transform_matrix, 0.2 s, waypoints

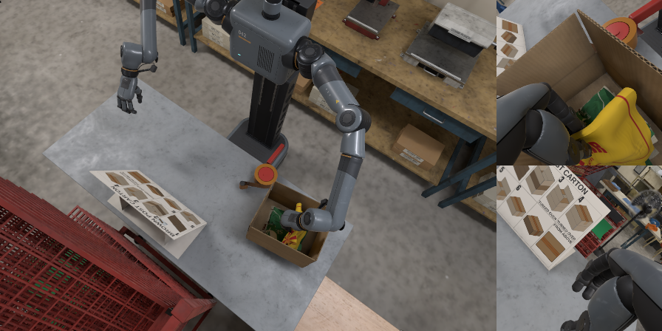R 532 -325 242, -1 1 -100, 97 25 0, 40, tips 17 18 124, 26 75 124, 6 75 125, -15 75 121. L 535 500 156, -5 30 -95, -12 94 31, 0, tips 16 -35 124, 24 -51 125, 6 -51 125, -13 -48 121. Base. Camera 907 447 1299, -37 -19 -91, -58 81 7
right matrix: -0.247 0.969 -0.007 0.532 0.969 0.247 0.012 -0.325 0.014 -0.004 -1.000 0.242; gripper: 0.040; thumb: 0.017 0.018 0.124; index: 0.026 0.075 0.124; middle: 0.006 0.075 0.125; ring: -0.015 0.075 0.121
left matrix: -0.991 -0.124 -0.052 0.535 -0.134 0.944 0.302 0.500 0.012 0.307 -0.952 0.156; gripper: 0.000; thumb: 0.016 -0.035 0.124; index: 0.024 -0.051 0.125; middle: 0.006 -0.051 0.125; ring: -0.013 -0.048 0.121
base: 0.000 0.000 0.000

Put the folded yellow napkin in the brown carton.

right matrix: -0.250 0.968 -0.008 0.532 0.968 0.250 0.012 -0.325 0.014 -0.004 -1.000 0.242; index: 0.026 0.075 0.125
left matrix: -0.991 -0.127 -0.045 0.538 -0.134 0.954 0.270 0.484 0.009 0.273 -0.962 0.141; thumb: 0.021 -0.071 0.106; index: 0.022 -0.029 0.114; middle: 0.006 -0.041 0.119; ring: -0.012 -0.047 0.121
